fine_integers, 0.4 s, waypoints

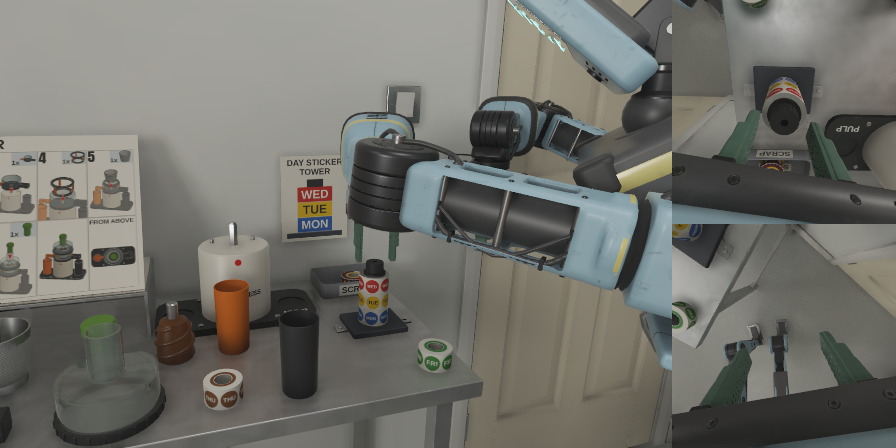R 357 -188 168, 0 0 -100, 5 -100 0, 76. L 530 -60 147, 0 1 -100, 85 53 1, 52. Base. Camera 222 741 434, 42 -87 -26, -90 -44 1
35709,-18817,16756,-31359,-775,63,7616,53023,-6032,14708,-15215,-27480,-144,5220,0,0,0

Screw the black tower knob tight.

35720,-18811,16779,-31360,-781,57,7616,50288,-4222,20331,-13535,-28360,-136,5220,-5,-3,0
